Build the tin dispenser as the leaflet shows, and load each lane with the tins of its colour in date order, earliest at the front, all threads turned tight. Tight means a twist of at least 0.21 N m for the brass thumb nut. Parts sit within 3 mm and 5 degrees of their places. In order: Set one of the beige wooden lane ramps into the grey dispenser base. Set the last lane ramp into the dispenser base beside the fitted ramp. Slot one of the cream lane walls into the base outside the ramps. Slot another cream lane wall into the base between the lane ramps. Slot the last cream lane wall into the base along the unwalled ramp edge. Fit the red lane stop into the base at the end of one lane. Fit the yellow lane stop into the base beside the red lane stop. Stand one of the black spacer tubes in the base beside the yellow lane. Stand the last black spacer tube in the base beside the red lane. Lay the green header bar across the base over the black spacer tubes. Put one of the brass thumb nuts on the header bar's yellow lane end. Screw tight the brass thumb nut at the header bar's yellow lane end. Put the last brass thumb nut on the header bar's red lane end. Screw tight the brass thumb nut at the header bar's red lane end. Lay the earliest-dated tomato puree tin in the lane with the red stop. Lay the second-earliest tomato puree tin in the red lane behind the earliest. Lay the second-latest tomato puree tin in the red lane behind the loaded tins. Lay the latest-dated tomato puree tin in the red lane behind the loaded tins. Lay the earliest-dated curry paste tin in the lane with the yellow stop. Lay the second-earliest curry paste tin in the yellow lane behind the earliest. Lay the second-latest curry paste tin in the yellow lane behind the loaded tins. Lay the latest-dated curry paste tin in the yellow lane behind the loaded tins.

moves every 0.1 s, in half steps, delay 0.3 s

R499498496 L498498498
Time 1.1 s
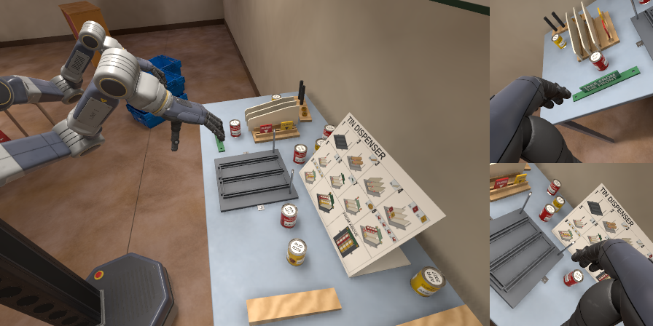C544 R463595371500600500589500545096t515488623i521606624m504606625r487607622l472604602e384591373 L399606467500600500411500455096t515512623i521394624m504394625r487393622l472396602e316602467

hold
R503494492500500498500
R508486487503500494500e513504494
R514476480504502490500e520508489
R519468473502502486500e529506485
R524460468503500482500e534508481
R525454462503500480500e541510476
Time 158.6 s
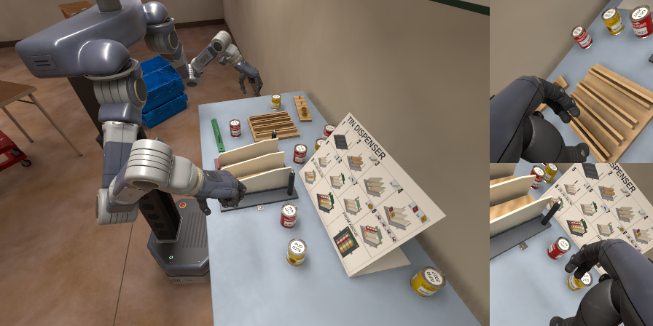C544 R480619337499600500585501552059t515510624i524583625m507583625r490540566l479539559e411622340 L495630509501600499402501520034t515478625i523429625m506429626r490460566l479461560e415628546

L457478596500518500500e466488508
L459478597500518502500
L460478595502516502500
L460480591502516500500
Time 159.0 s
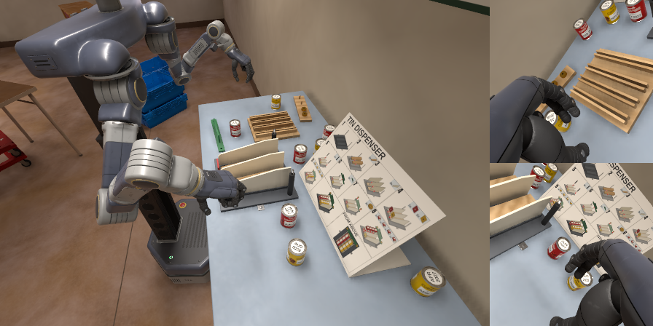C544 R480619337499600500585501552059t515510624i524583625m507583625r490540566l479539559e411622340 L486625530501600499406501533034t515478625i523429625m506429626r490460566l479461560e404625548

L466484577500514500500
L476492555500510500500
L486498532502506500500
L494500511
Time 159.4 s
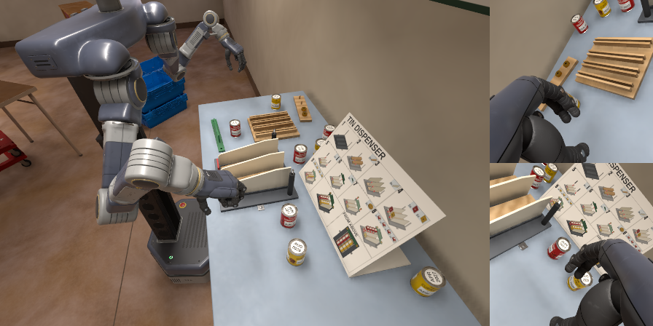C544 R480619337499600500585501552059t515510624i524583625m507583625r490540566l479539559e411622340 L477621551501600500411501545034t515478625i523429625m506429626r490460566l479461560e399620553

hold
hold
hold
hold
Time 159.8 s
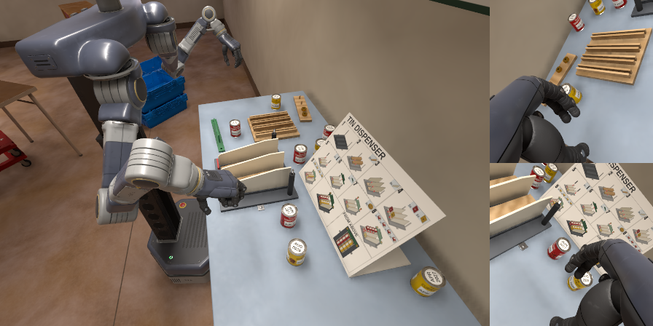C544 R480619337499600500585501552059t515510624i524583625m507583625r490540566l479539559e411622340 L475620557501600500412501548034t515478625i523429625m506429626r490460566l479461560e399619554

L496500497
hold
hold
L498500500
hold
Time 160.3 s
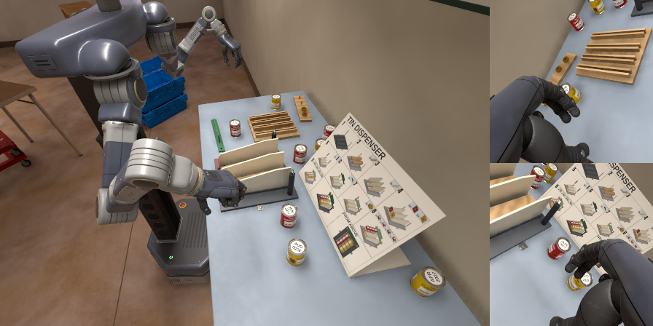C544 R480619337499600500585501552059t515510624i524583625m507583625r490540566l479539559e411622340 L474620556500600500412500548034t515478625i523429625m506429626r490460566l479461560e399619553

B501499501
B504491509
B509478522
B515464535
B518457542
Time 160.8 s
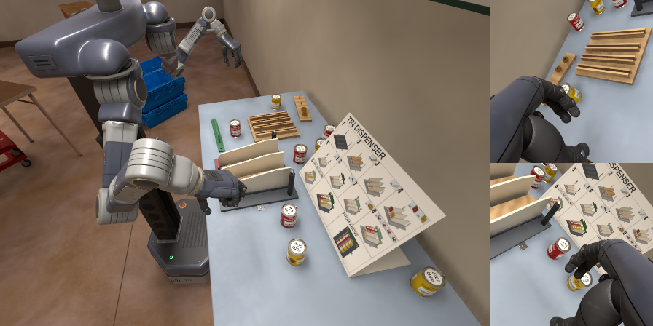C544 R481618337500600499585501553059t515510624i524583625m507583625r490540566l479539559e413622338 L474621556500600500412501547034t515478625i523429625m506429626r490460566l479461560e398619552

B518457543
B515464536
L496502510498500500500 B510477523
hold
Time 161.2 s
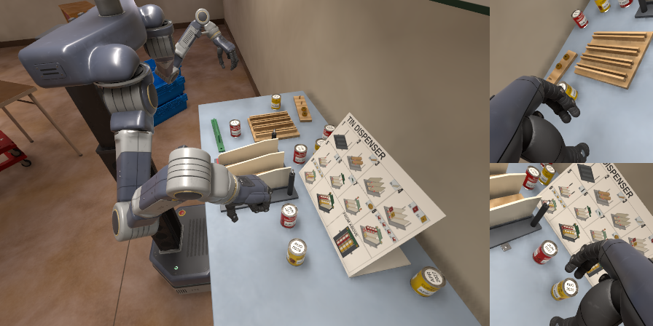C544 R502619330499600500578500563059t515510624i524583625m507583625r490540566l479539559e433622324 L468620546500600501407500536034t515478625i523429625m506429626r490460566l479461560e393619535

hold
hold
hold
hold
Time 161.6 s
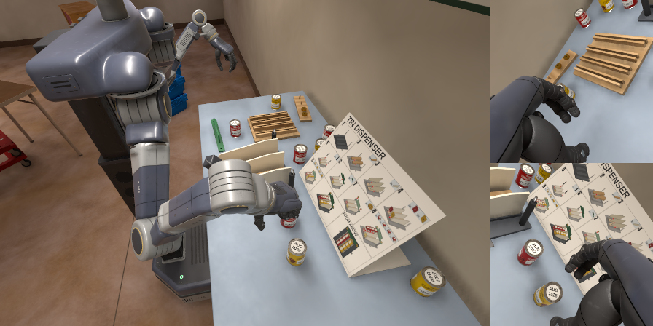C544 R509619330499600500575501566059t515510624i524583625m507583625r490540566l479539559e441622320 L467620544500600500405500533034t515478625i523429625m506429626r490460566l479461560e392619529

hold
hold
hold
hold
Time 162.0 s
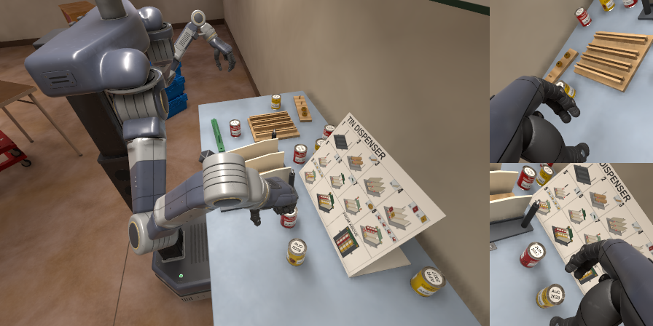C544 R509619329499600500575501566059t515510624i524583625m507583625r490540566l479539559e441622321 L467620544500600500405500533034t515478625i523429625m506429626r490460566l479461560e392619529

hold
R499496518t500506500i500494500m500494500
R503494539500502500500t500512500i500488500m500488500
R507502566500504500500t500508500i500492500m500492500
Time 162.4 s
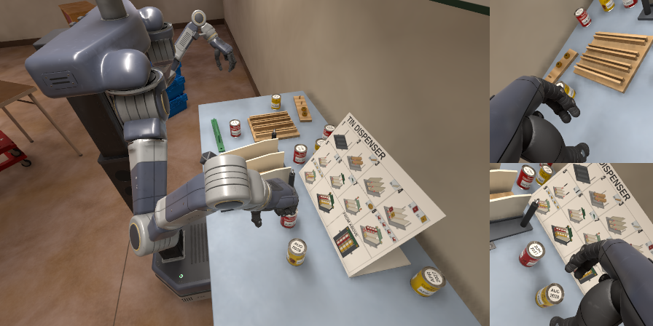C544 R509619330499600500575501566059t515510624i524583625m507583625r490540566l479539559e441622320 L466620545500600500405501533034t515478625i523429625m506429626r490460566l479461560e392619529

R509512593500506500500t500507499i499497499m500497499r500500499e510522524
R508516605500508500500t500501500i499497500m500497500r501500500e501514516
R508518607500508498500t500503500e506512515
R506518605500506498500t500505499i500497500m500497499e518518523
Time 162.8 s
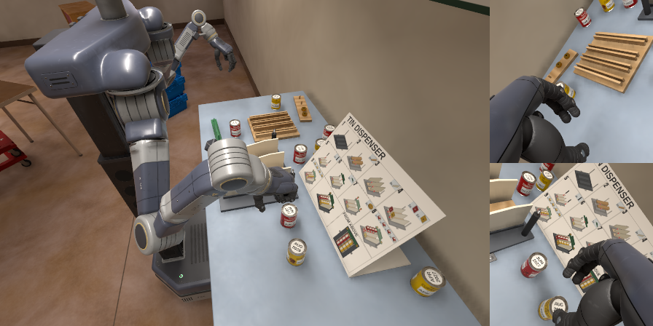C544 R510620344499600499577501564040t515519624i524574625m507574625r490540566l479539559e443625324 L467620544500600500405500533034t515478625i523429625m506429626r490460566l479461560e392619529

R506518605502506500500t501516497i500492499m500492498r500500497l500500498e530518527
R508518607502506500500t500502500i500499500m500499500r499500500l500500501e534514528
R506520607500506498500t500505500i500497500m500497500r499500499l500500499e538512529
R502518606500508498500t499492502i500504501m500504502r500500502l500500501e542510529
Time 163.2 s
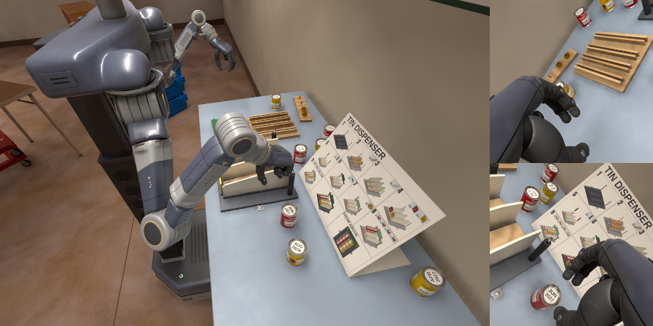C544 R512624368499600499581501559029t515526623i523570625m506570624r491540566l479539559e447629328 L467620545500600500405500533034t515478625i523429625m506429626r490460566l479461560e392619529

R498516605502508498500m500503501r500500501e548506530
R496518605502506500500
R492518606500506500500
R488518605500506498500
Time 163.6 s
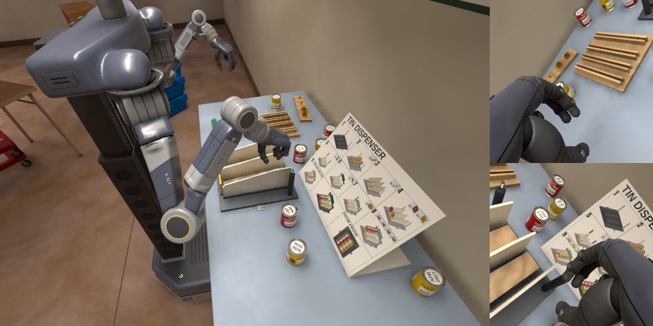C544 R513628392500600500584501555031t515525624i523570626m507570625r490540566l479539559e457630335 L467620545500600500405500533034t515478625i523429625m506429626r490460566l479461560e392619529

R481518602502508498500
R467520600502508500500e549498555
R457520596500508500500e547496559
R450522591500508498500e537500567
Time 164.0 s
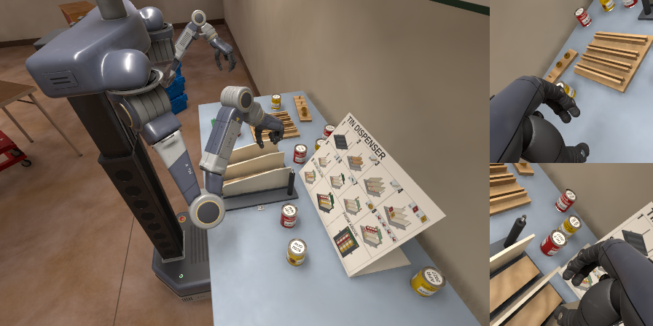C544 R511632416500600500586501550034t515523625i523571626m507571626r490540566l479539559e469631345 L467620545500600500405500533034t515478625i523429625m506429626r490460566l479461560e392619529

R442522590502508498500e528502574
R437522587502508500500e525500579
R435522584500508500500e520498585
R433522582500508500500e511496587
